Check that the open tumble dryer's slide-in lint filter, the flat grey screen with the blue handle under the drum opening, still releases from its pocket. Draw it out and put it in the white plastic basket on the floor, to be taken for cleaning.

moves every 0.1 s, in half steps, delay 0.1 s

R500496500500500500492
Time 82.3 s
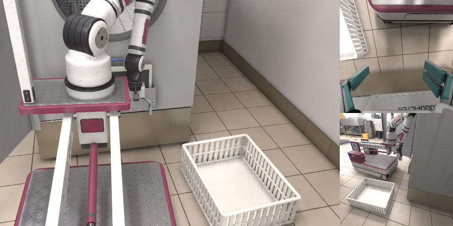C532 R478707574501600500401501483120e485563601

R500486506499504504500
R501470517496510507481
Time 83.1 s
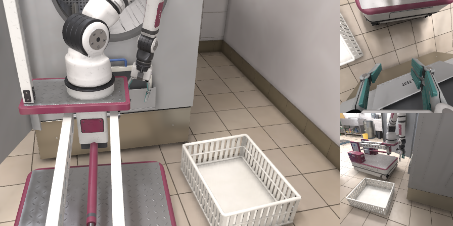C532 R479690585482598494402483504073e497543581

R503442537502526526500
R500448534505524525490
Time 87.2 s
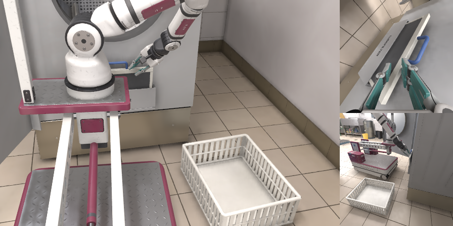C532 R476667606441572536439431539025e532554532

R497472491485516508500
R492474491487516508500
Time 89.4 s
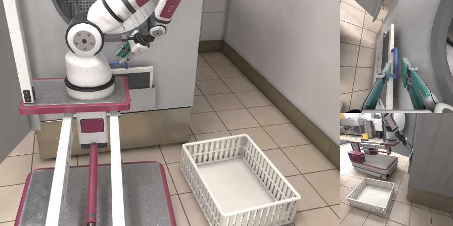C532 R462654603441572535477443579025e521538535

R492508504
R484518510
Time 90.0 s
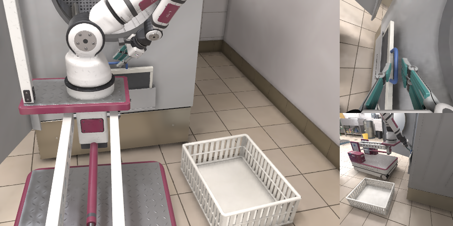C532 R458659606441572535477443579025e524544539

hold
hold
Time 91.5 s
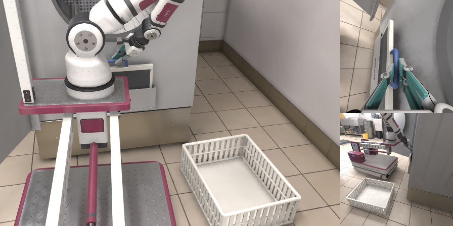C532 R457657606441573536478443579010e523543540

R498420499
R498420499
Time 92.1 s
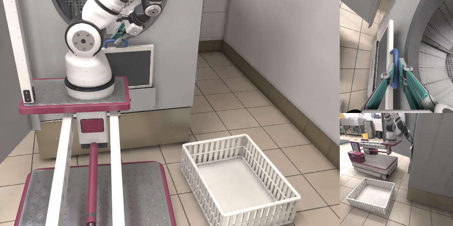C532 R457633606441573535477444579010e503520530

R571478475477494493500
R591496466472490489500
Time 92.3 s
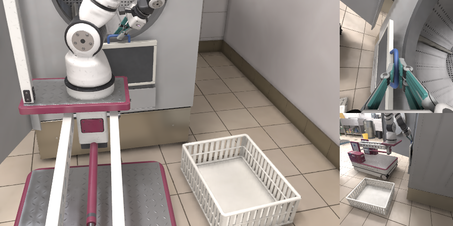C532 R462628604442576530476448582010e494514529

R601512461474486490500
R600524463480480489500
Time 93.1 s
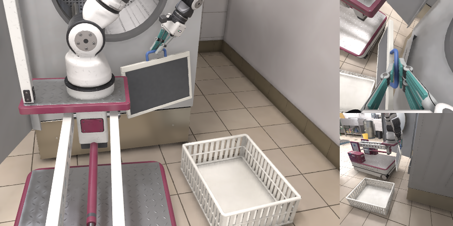C532 R502638589449586493444473578010e507524537

R595542466494466494500
R596544464494466494500
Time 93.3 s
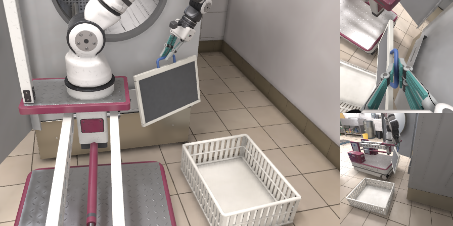C532 R512643585452587485434476571010e512529539

R596542464496466494500
R596542464496466494500e539552510
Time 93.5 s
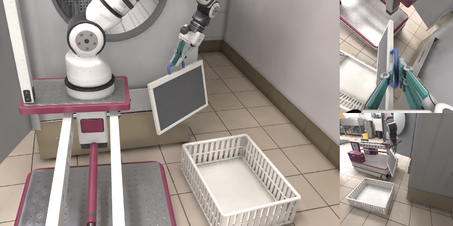C532 R523647581457587477425480563010e516534541

R595540466496466492500e537550510
R596540464496464494500e534550511
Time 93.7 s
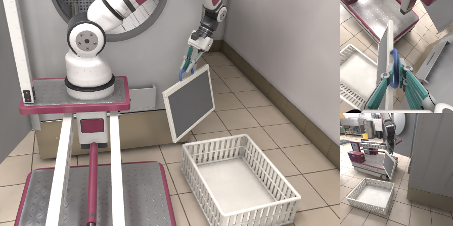C532 R533652577461587470418482554010e520539542

R598538464497462495500e530550510
R598538464499462496500e529550507
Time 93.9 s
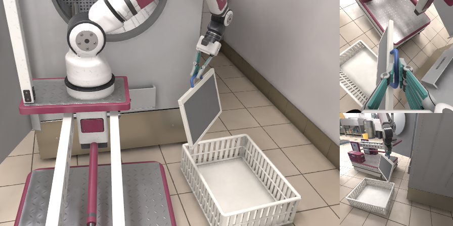C532 R543656574467587464411484543010e524544542

R598536464499462496500e526548504
R597534466499462496500e527548502
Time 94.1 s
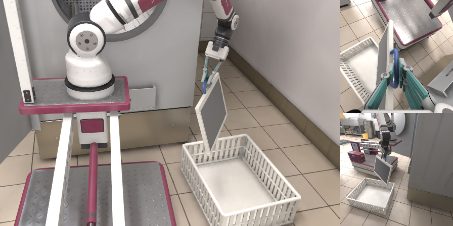C532 R554660570473588460406485531010e527550543

R595534466499462496500
R595534466501462496500
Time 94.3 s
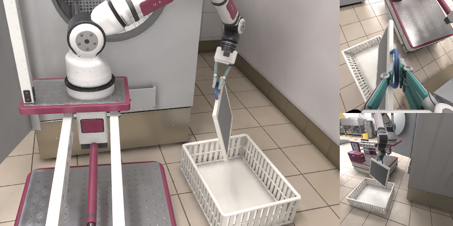C532 R562662567478588457403486521010e530555543

R597538466501462498500
R595540466499462497500
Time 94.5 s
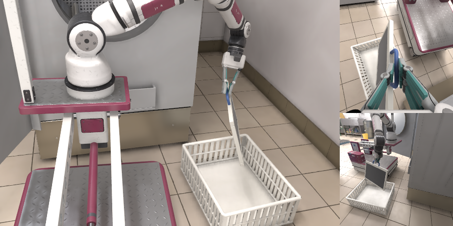C532 R574667562487588454401488504010e532559542

R588544468499466496500
R581548471501470496500
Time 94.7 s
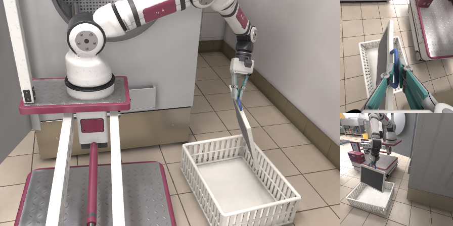C532 R585671558493588452401488491010e534565542

R572550473501476498500e521566492
R564550477501480498500e520568492
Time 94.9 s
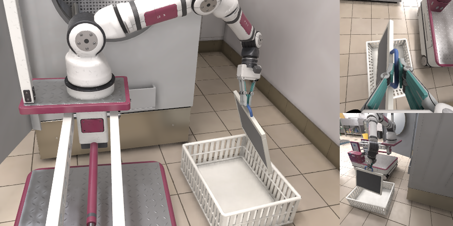C532 R593676555499588452403489480010e536571542

R547540484501484498500
R528530490501488498500
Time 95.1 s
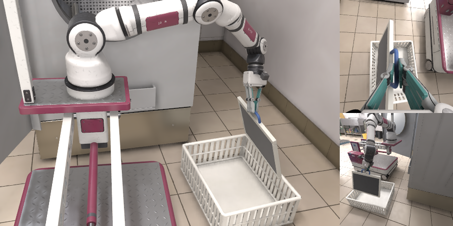C532 R601681553503588452404489474010e539578541

R514516494
hold
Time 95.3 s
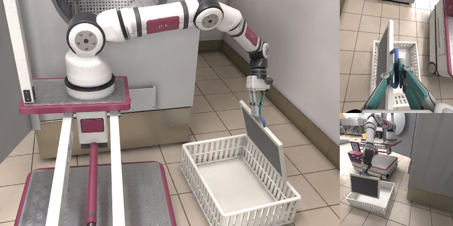C532 R604684551505588452405489470010e539582541

hold
hold
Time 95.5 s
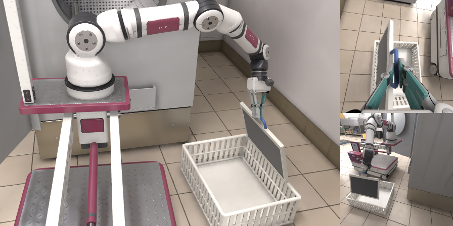C532 R605685551506588452406489469010e540583541

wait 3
R498496499
hold
hold
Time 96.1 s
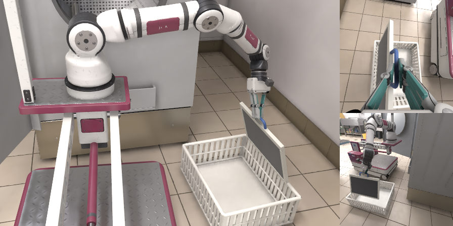C532 R605685551506588452406489469010e540583541

hold
R500500500e496500513
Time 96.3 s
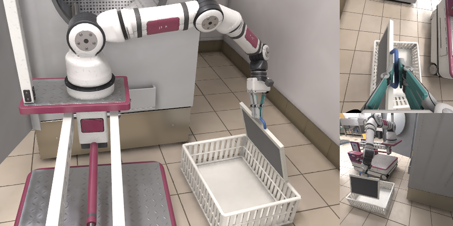C532 R605686551506588452406489469010e540583541

R498514499e489506534
R498530499e483520547
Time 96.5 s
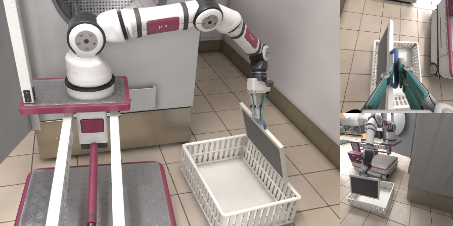C532 R605686551506588453406489469010e539583542

R498538499e483534545
R500536500e486538537
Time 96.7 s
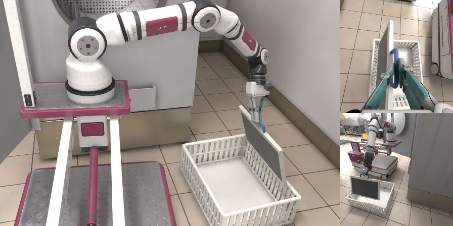C532 R604690551506588453406489469010e538585547

R500528500e488530532
R501512498e489516528
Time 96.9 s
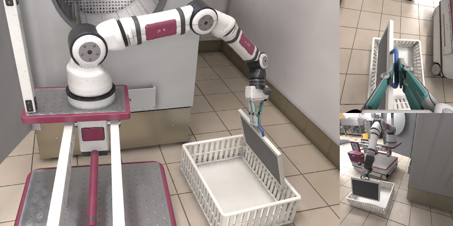C532 R604696551506588452406489469010e536590551

Re492504518
hold
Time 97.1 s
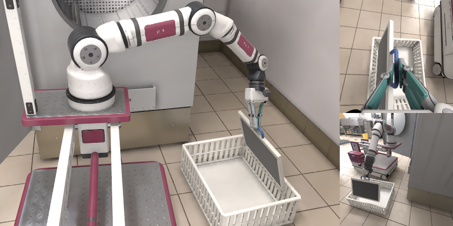C532 R605697551506588453406489469010e535591554

hold
R500518500
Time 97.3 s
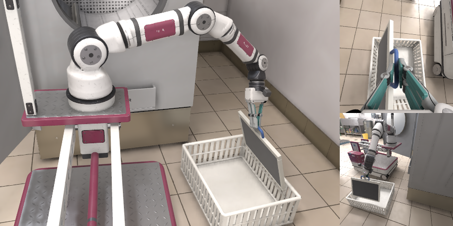C532 R605697551506588453406489469010e535591554

R501544498
R499566497
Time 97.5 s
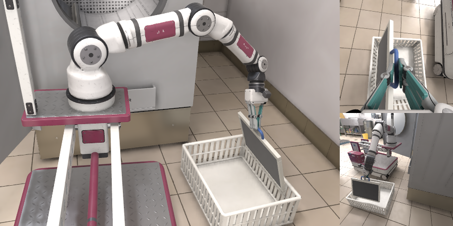C532 R605700551506588453406489469010e535593555

R501576498
R501584498
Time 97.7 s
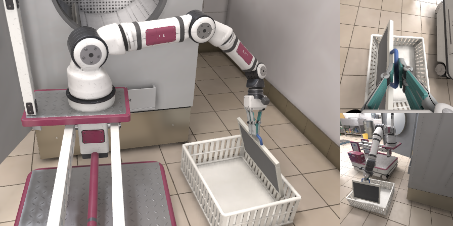C532 R605708551506588452406489469010e536599555

R501584498
R501570498
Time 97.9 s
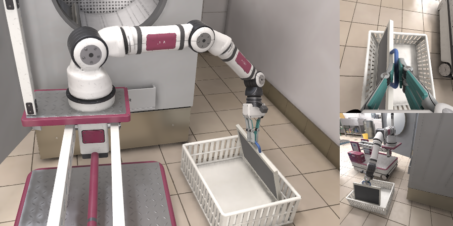C532 R605718551505588452406489469010e536608555

R501556498501498498500
R499546497
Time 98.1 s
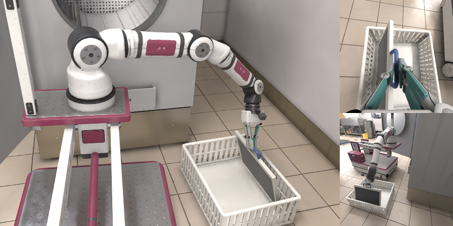C532 R605724551505588452406489469010e536617555

R492540498
R473532491
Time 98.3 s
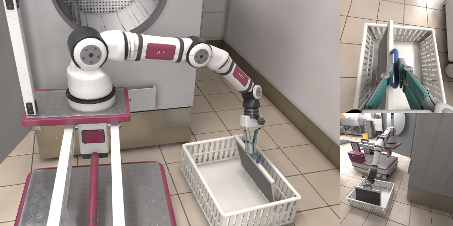C532 R605731551506588452406489468010e536623555

R451528482
R434526477501500498500
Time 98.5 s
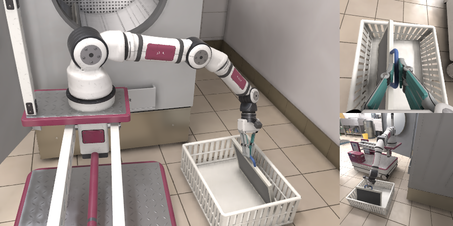C532 R601734549507588452406490468010e535624555

R426532474
R426542474
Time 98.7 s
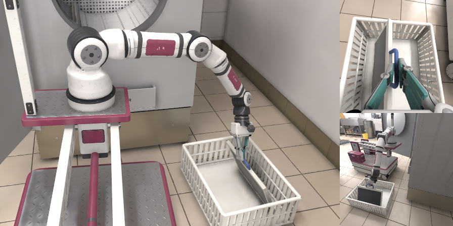C532 R594738547508588453406491468010e535618557

R432550476500500500500
R438556478
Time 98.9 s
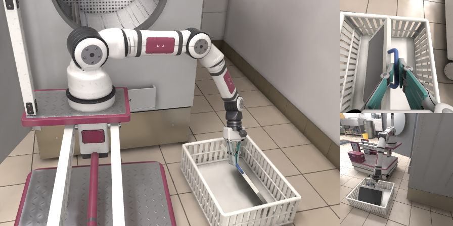C532 R588742545508588453406491468010e534616559

R445562480
R453570483500500500500
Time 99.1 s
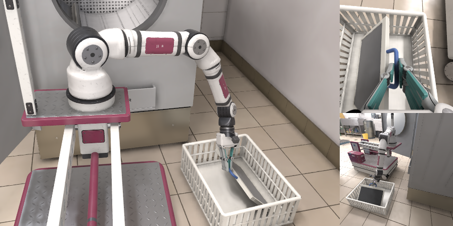C532 R580750542508588453406492468010e533618561

R459572485
R468572488
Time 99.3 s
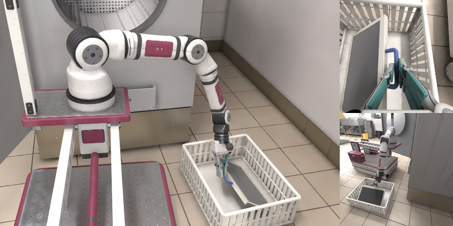C532 R575758540508588453406492468010e532624563

R476572490
R483568494
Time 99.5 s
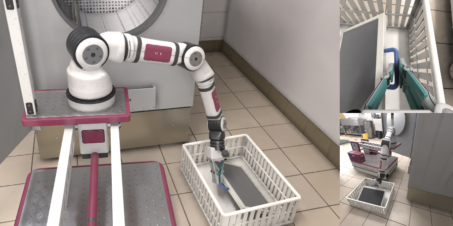C532 R572767539508588453406492468010e530631563

R489562496501500498500
R492554498
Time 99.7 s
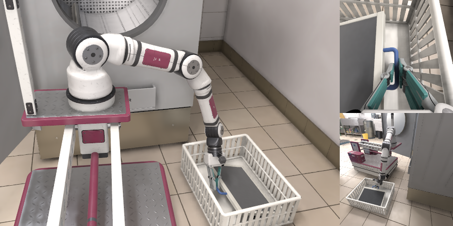C532 R570774539508588453406492468010e528639562

R495548496
R496542499
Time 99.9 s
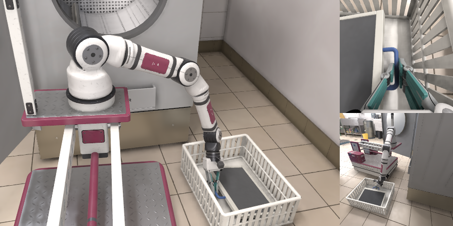C532 R569780539509588453405493468010e526646560

R498536499
R500526500
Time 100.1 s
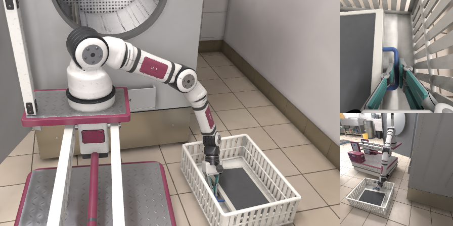C532 R569785539509588453405493468010e525652558

R500516500
hold
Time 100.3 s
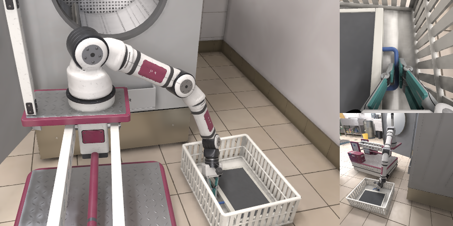C532 R569788539509588453405493468010e523657556

R498498499
hold
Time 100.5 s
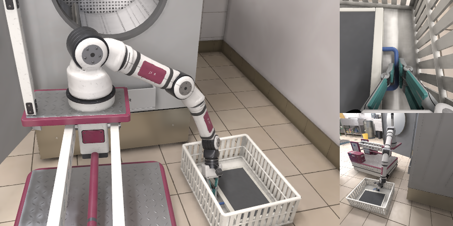C532 R569789538509588453406493468009e522658556

R500496500
R500496500502500501515
R500496500
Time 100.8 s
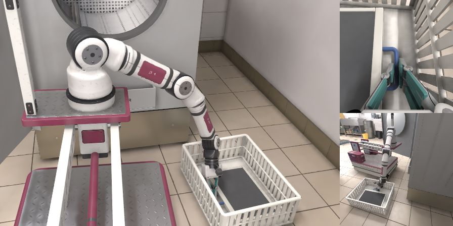C532 R569789538509588453406493468009e522658556

R500496500500500500500
hold
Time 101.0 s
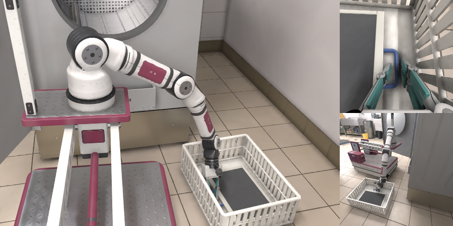C532 R569789538509588454406493468025e523658556

R499494502
R499478510
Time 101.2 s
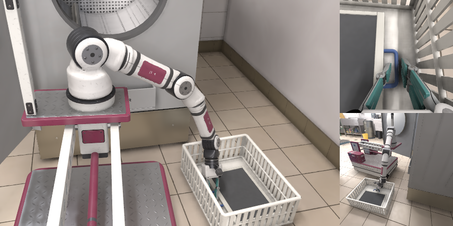C532 R569789538509588453406493468025e522658556

R496460518
R496444526
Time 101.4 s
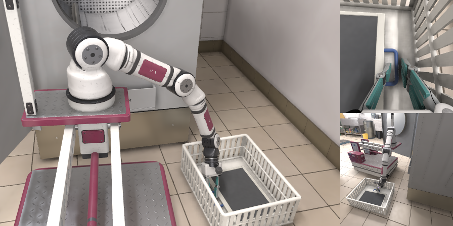C532 R569786540509588454406493468025e523656557

R492432531e516426535
R493416535
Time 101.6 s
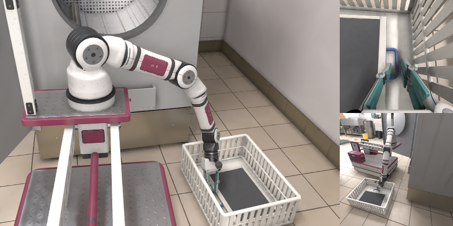C532 R568782542509588454406493468025e525649561

R493404542
R490398545
